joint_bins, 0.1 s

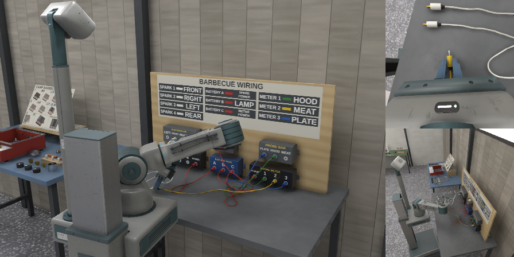R joints 55 76 72 128 -69 44 -44, 423 111 30, -10 47 -88, 98 21 1, 13. Torso joints 550. Camera -1039 -737 773, 88 39 -27, 41 -91 -2

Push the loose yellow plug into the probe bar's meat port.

140 123 135 130 135 130 129 0 128
